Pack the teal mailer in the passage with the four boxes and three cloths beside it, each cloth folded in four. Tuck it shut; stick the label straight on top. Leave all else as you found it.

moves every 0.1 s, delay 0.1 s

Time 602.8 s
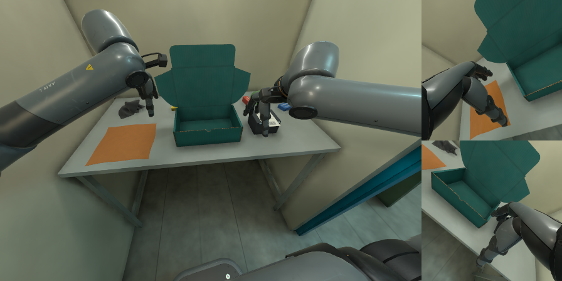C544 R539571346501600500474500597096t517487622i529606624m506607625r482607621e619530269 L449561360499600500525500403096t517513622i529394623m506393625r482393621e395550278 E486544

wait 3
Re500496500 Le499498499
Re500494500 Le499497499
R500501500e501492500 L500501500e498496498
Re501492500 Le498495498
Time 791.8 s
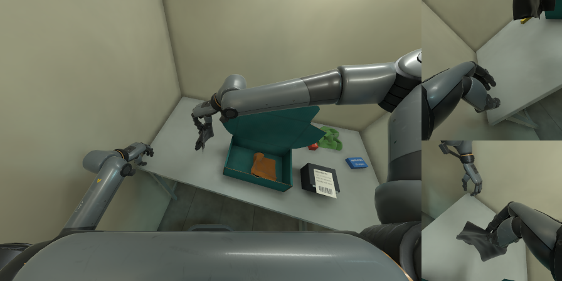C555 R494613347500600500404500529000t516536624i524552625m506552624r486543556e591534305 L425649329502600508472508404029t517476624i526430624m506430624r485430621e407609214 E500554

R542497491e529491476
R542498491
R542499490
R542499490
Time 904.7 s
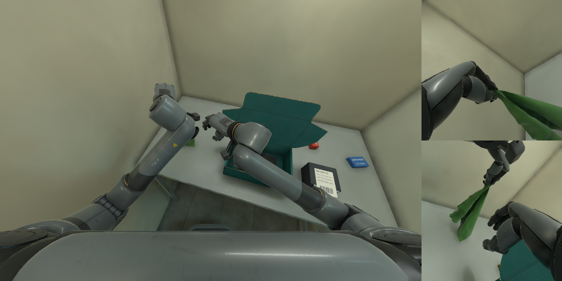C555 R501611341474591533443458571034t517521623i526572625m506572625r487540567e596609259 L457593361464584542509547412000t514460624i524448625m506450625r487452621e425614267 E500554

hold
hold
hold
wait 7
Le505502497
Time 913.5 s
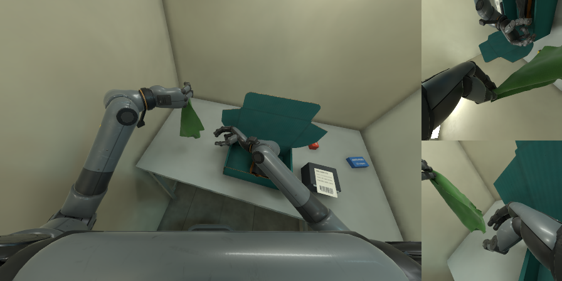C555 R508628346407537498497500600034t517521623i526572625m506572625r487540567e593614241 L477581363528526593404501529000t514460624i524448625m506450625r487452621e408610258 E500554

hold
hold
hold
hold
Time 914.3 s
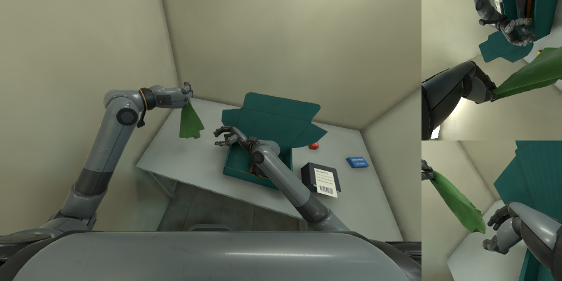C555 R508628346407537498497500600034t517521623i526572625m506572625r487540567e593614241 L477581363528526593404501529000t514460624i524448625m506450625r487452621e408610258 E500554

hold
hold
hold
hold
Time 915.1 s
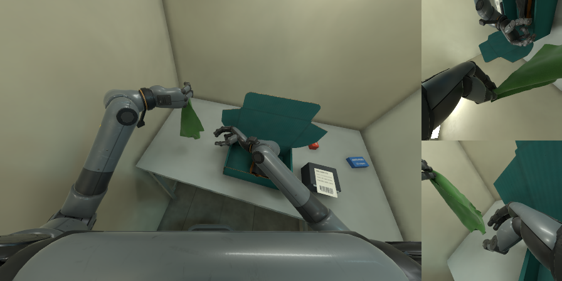C555 R508628346407537498497500600034t517521623i526572625m506572625r487540567e593614241 L477581363528526593404501529000t514460624i524448625m506450625r487452621e408610258 E500554

R481490519499506500500t500506499i500495499m500496499r500500498
R477489521500507500500t500504500i500496500m500496500r500501500
R477491518500506499500t500504499i500497499m500497499r500500499
R480496513500504499500t500499501i500499500m500499500r500500501
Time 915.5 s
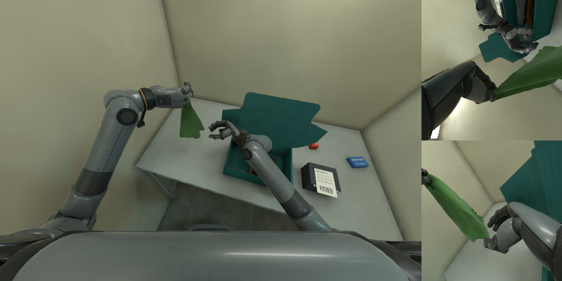C555 R501625353407537505505501600026t517526623i525568625m506569625r487540566e583618244 L477581363528526593404501529000t514460624i524448625m506450625r487452621e408610258 E500554

R482500509t500502500i500498500m500498500
R484503505t500507499i500496499m500496499r500500498
R484505502t500500501i500501500m500501500r500500501
R484506501t500498500m500502500r500500501
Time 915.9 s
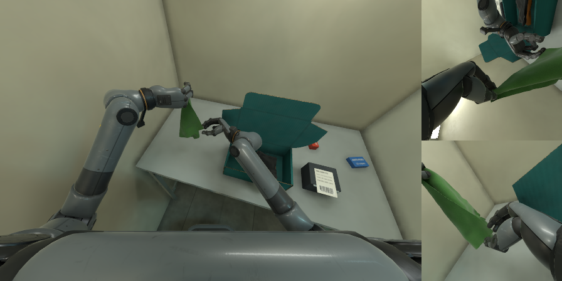C555 R493625357408538507508501600019t517529623i525565624m506566624r487540565e573621248 L477581363528526593404501529000t514460624i524448625m506450625r487452621e408610258 E500554

R485506501t500496501
R490504500
hold
hold
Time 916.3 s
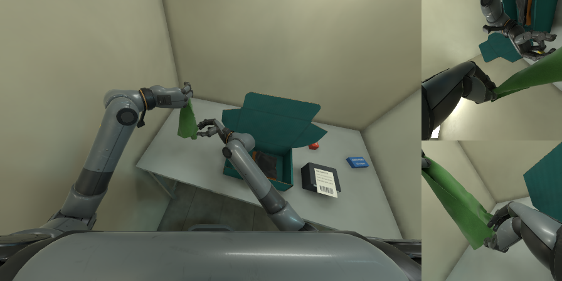C555 R488627357408538507508500600026t517526624i525568624m506568624r487540567e569622248 L477581363528526593404501529000t514460624i524448625m506450625r487452621e408610258 E500554

hold
hold
hold
hold
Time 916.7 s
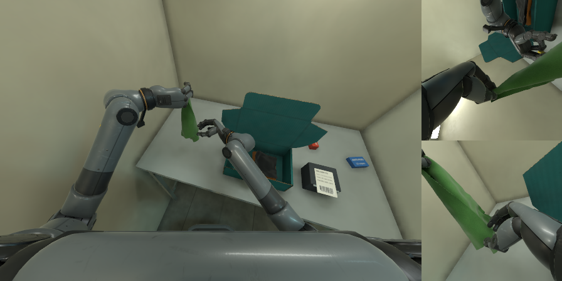C555 R488627357408538507508500600026t517526624i525568624m506568624r487540567e569622248 L477581363528526593404501529000t514460624i524448625m506450625r487452621e408610258 E500554

hold
hold
hold
hold
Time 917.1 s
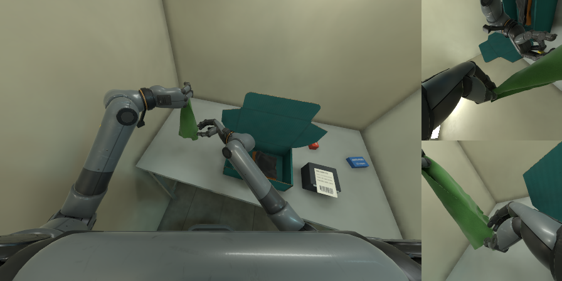C555 R488627357408538507508500600026t517526624i525568624m506568624r487540567e569622248 L477581363528526593404501529000t514460624i524448625m506450625r487452621e408610258 E500554

hold
hold
hold
hold
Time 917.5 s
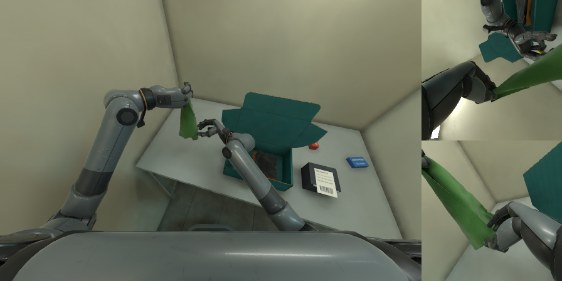C555 R488627357408538507508500600026t517526624i525568624m506568624r487540567e569622248 L477581363528526593404501529000t514460624i524448625m506450625r487452621e408610258 E500554

hold
hold
hold
hold
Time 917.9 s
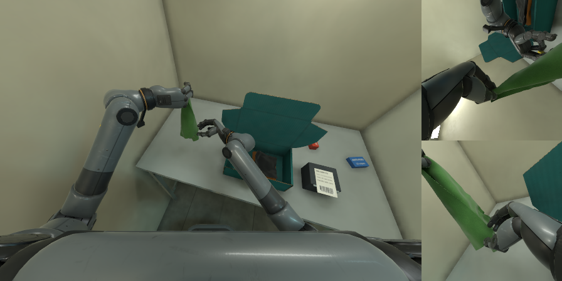C555 R488627357408538507508500600026t517526624i525568624m506568624r487540567e569622248 L477581363528526593404501529000t514460624i524448625m506450625r487452621e408610258 E500554

hold
hold
hold
hold
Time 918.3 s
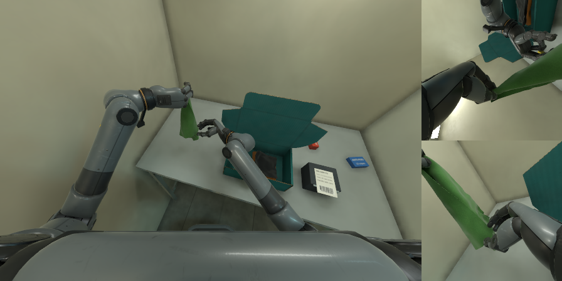C555 R488627357408538507508500600026t517526624i525568624m506568624r487540567e569622248 L477581363528526593404501529000t514460624i524448625m506450625r487452621e408610258 E500554

hold
hold
hold
hold
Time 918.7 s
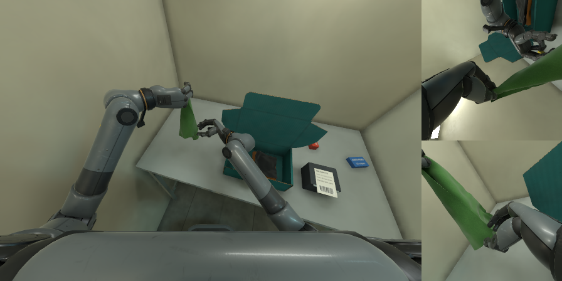C555 R488627357408538507508500600026t517526624i525568624m506568624r487540567e569622248 L477581363528526593404501529000t514460624i524448625m506450625r487452621e408610258 E500554

hold
hold
hold
hold
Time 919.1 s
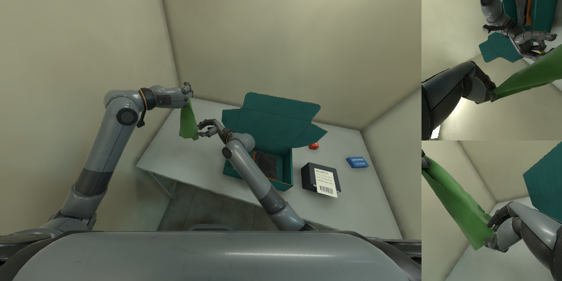C555 R488627357408538507508500600026t517526624i525568624m506568624r487540567e569622248 L477581363528526593404501529000t514460624i524448625m506450625r487452621e408610258 E500554

hold
hold
hold
hold
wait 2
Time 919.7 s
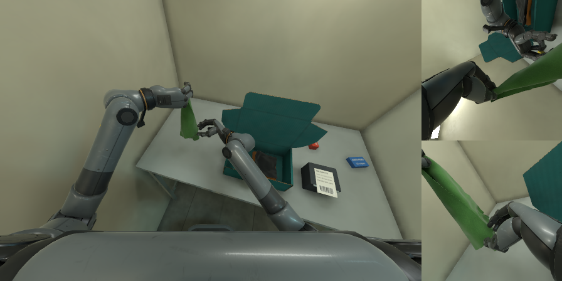C555 R488627357408538507508500600026t517526624i525568624m506568624r487540567e569622248 L477581363528526593404501529000t514460624i524448625m506450625r487452621e408610258 E500554

hold
hold
hold
hold
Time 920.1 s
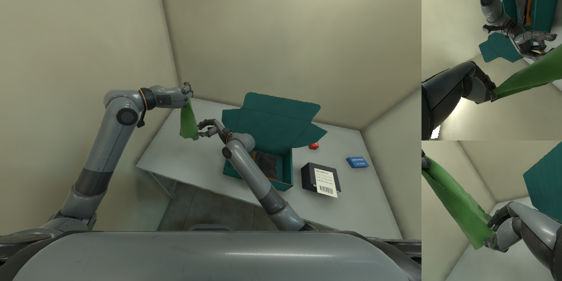C555 R488627357408538507508500600026t517526624i525568624m506568624r487540567e569622248 L477581363528526593404501529000t514460624i524448625m506450625r487452621e408610258 E500554

hold
hold
hold
hold
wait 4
